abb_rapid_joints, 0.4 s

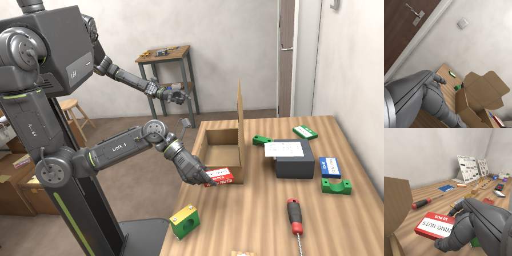R joints -3 10 -11 107 -32 -69 104, 504 -262 107, 59 13 -80, 26 -97 4, 32, tips 12 8 104, 13 66 105, 6 38 53, -8 35 48, -18 35 43. L joints -27 48 -12 100 -5 26 131, 386 241 138, 31 -95 -8, -94 -32 13, 61, tips 13 11 103, 13 -89 104, 5 -37 62, -8 -34 56, -18 -33 50. Torso joints 901. Base. Camera 541 -798 589, -10 86 -50, 99 2 -16
T_ROB_R: MoveAbsJ [-3.1,9.7,-10.8,106.7,-31.8,-68.8,104.2], vmax, fine, tool0;
T_ROB_R: g_MoveTo 31.8;
T_ROB_R: Set_thumb [12.4,7.6,104.3];
T_ROB_R: Set_index [13.0,66.2,105.3];
T_ROB_R: Set_middle [5.7,37.7,52.9];
T_ROB_R: Set_ring [-8.2,35.0,47.5];
T_ROB_R: Set_little [-18.3,34.7,43.2];
T_ROB_L: MoveAbsJ [-27.4,47.7,-11.7,100.1,-5.0,25.8,130.9], vmax, fine, tool0;
T_ROB_L: g_MoveTo 60.9;
T_ROB_L: Set_thumb [12.7,10.6,103.2];
T_ROB_L: Set_index [12.9,-88.9,103.9];
T_ROB_L: Set_middle [5.0,-36.7,62.4];
T_ROB_L: Set_ring [-8.5,-33.8,55.9];
T_ROB_L: Set_little [-18.1,-33.2,49.9];
Set_torso [900.9];
Set_base [0.0,0.0,0.0];

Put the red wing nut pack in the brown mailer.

T_ROB_R: MoveAbsJ [4.0,15.9,-24.0,110.6,-11.2,-68.8,79.4], vmax, fine, tool0;
T_ROB_R: g_MoveTo 16.4;
T_ROB_R: Set_thumb [13.5,23.4,102.5];
T_ROB_R: Set_index [14.6,51.0,103.2];
T_ROB_R: Set_middle [5.8,37.7,52.8];
T_ROB_R: Set_ring [-8.3,34.5,47.9];
T_ROB_R: Set_little [-18.0,34.9,42.9];
T_ROB_L: MoveAbsJ [-27.3,47.7,-11.7,100.1,-5.0,25.6,131.0], vmax, fine, tool0;
T_ROB_L: g_MoveTo 60.7;
T_ROB_L: Set_thumb [12.6,10.3,103.3];
T_ROB_L: Set_index [13.3,-89.0,104.2];
T_ROB_L: Set_middle [4.8,-36.3,63.1];
T_ROB_L: Set_ring [-8.5,-34.0,55.8];
T_ROB_L: Set_little [-17.9,-33.3,50.0];
